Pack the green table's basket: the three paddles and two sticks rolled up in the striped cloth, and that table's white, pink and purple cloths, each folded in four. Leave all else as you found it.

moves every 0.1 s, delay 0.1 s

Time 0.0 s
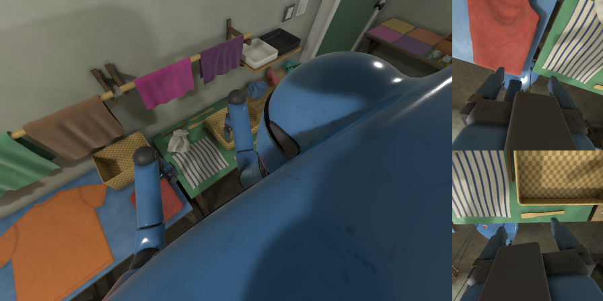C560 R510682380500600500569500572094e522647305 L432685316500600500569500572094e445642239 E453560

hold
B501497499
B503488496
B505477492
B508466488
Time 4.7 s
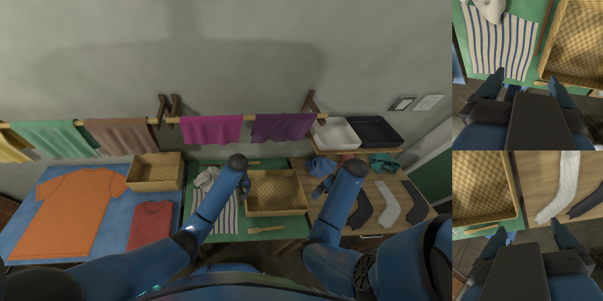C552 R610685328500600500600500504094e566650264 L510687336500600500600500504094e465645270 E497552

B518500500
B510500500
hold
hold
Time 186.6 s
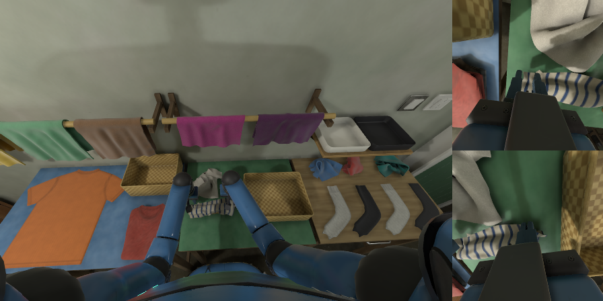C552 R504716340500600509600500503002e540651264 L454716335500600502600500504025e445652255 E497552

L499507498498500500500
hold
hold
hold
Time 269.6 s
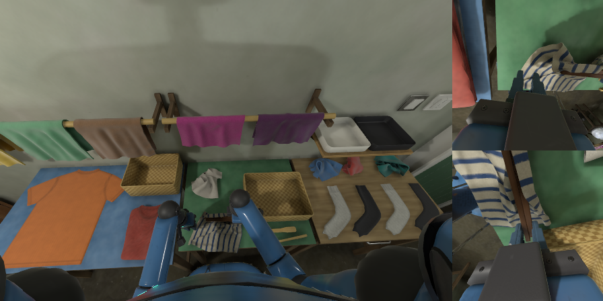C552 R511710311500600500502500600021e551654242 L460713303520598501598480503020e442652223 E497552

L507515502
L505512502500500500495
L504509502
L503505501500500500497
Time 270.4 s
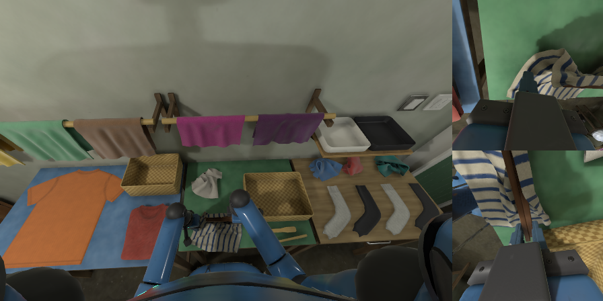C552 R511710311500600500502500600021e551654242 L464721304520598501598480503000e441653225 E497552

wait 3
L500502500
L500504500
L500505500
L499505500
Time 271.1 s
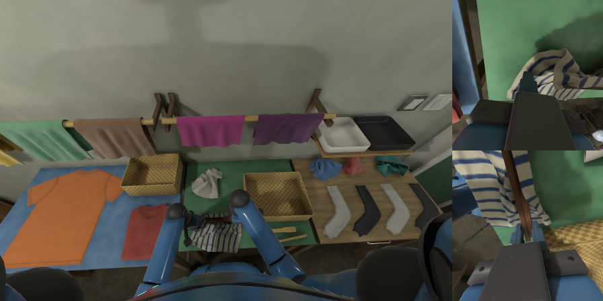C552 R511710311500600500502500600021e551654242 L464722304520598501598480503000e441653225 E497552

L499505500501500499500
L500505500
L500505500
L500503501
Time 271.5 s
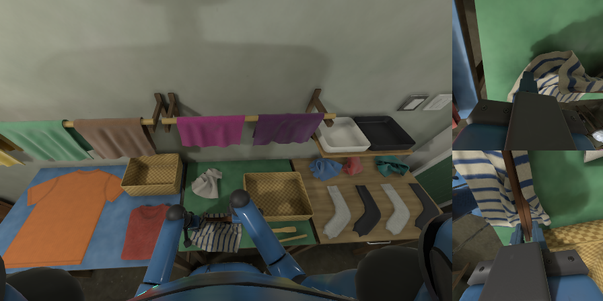C552 R511710311500600500502500600021e551654242 L464724304521598501598479503000e441653225 E497552

L500500500
hold
hold
hold
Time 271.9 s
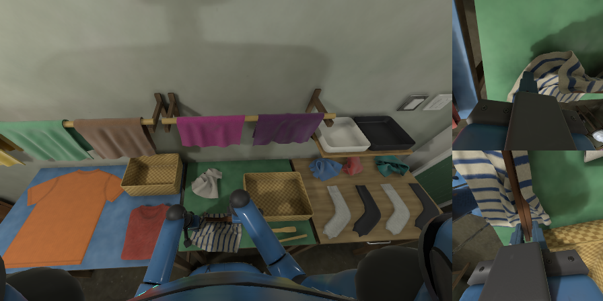C552 R511710311500600500502500600021e551654242 L464724304521598501598479503000e441653225 E497552

R500500500500500500504
hold
R500499500
hold
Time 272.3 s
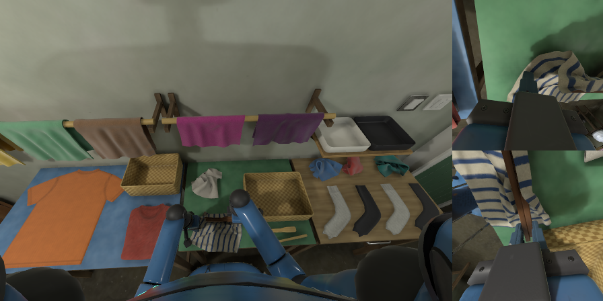C552 R511710311500600500502500600021e551654242 L464724304521598501598479503000e441653225 E497552

L500502500
hold
hold
hold
L501503500
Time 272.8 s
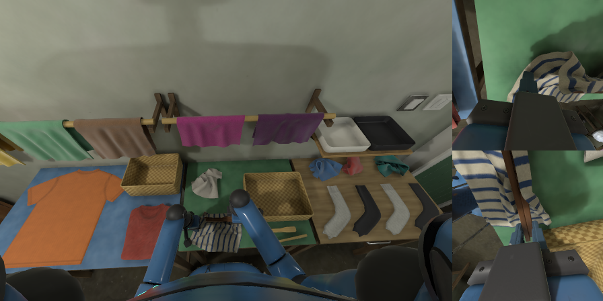C552 R511710311500600500502500600021e551654242 L464724304521598501598479503000e441653225 E497552

hold
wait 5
R501497500500500499500 L500502500
R502495501
R502494501500499499500
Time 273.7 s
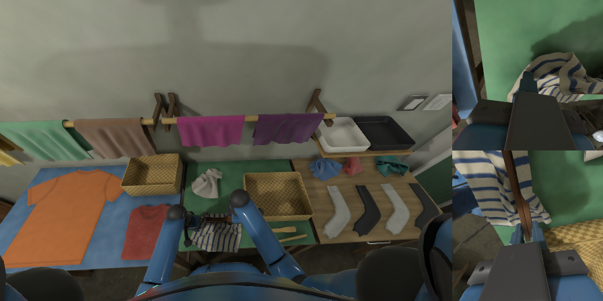C552 R511709311501600500502500600021e551654242 L464724304521598501598479503000e441653225 E497552

R502494501500499498500
R502494501
R502495501500500498500 L500503500
R503495501500499498500
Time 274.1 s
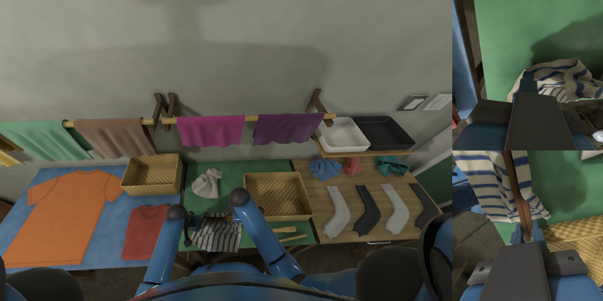C552 R512706311503600500501500600021e551654243 L464724304521598501598479503000e441653226 E497552

R502495501
R502495501500500499500 L500502500
R503495501500500498500
R504495500
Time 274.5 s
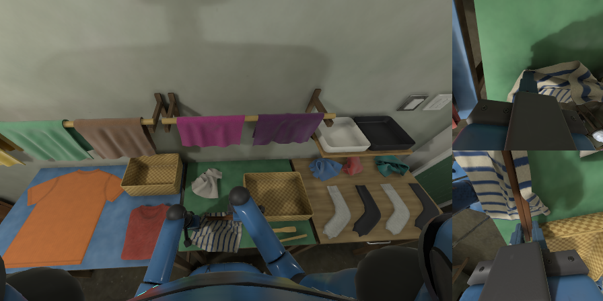C552 R513704311505600500501500600021e551654243 L464724304521598501598479503000e441653226 E497552

R504496500500500499500 L500503499
R505497501500500499500
R505498501500500499500
R505498500500500499500
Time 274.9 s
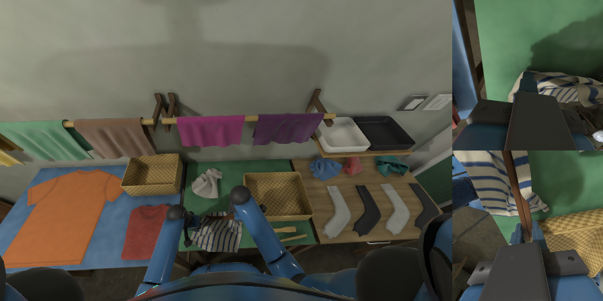C552 R515703312507600500500500600021e551654243 L464724304521598502598479503000e441653225 E497552

R506498500
R506498501
R506499501
R506499501500500499500
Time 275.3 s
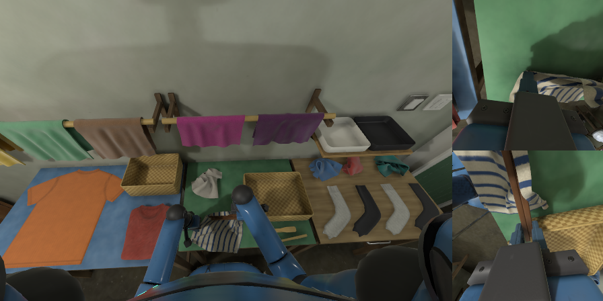C552 R518702312508600500500500600021e551654242 L464724304521598502598479503000e441653225 E497552

R506498501
R506498501
R506499501
R507499501
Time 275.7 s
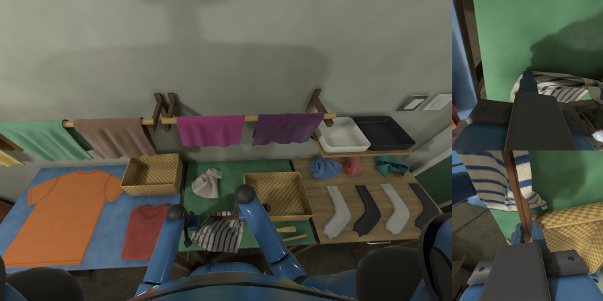C552 R520702312509600500500500600021e552654242 L464724304522598502598478503000e441653225 E497552

R507499501
R506499501
R506498501 L499503499
R507498501 L499503499499500501500
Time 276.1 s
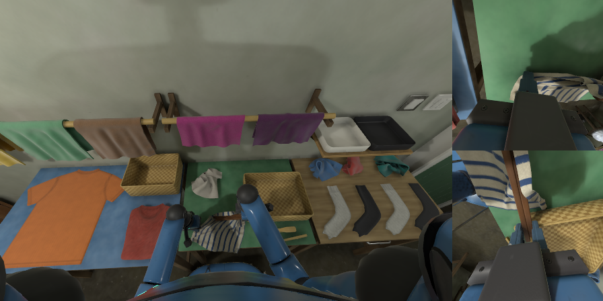C552 R523702312508600500499500600021e552654241 L464724304522598502598478503000e441653225 E497552

R507499501
R507499501501500499500
R507498501
R507498501
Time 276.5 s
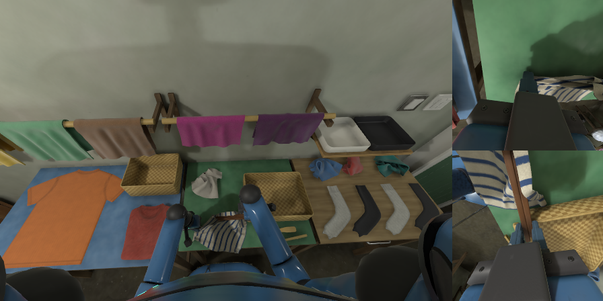C552 R525701312509600500499500600021e552654240 L464724304521598501598479503000e441653226 E497552

R506499501
R506499501
R506499501
R506500500 L500503500
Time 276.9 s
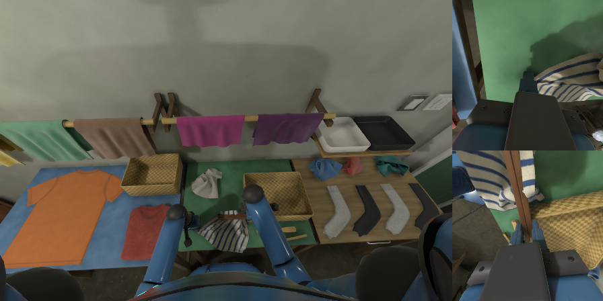C552 R528701312509600500500500600021e553654239 L464724304521598501598479503000e441653226 E497552

R505500500
R505499500500500499500
R505499501
R505500501
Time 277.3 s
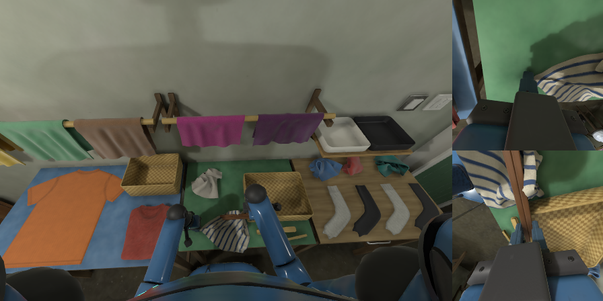C552 R530701312510600501500499600021e553654238 L464724304521598501598479503000e441653226 E497552

R506500501
R506499501
R505499501
R505500500
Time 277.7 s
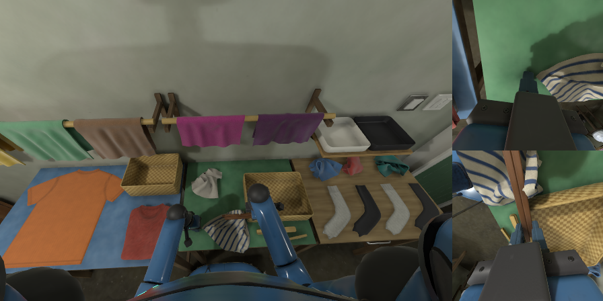C552 R533701312510600500500500600021e553654237 L464724304521598501598479503000e441653226 E497552

R505500500
R505499501
R505499501
R506500501
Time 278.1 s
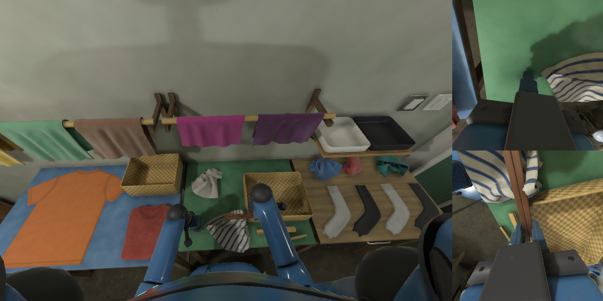C552 R535700312510600500500500600021e553653237 L464724304521598501598479503000e441653226 E497552

R506500501
R505499501
R505499500500500499500
R503500500
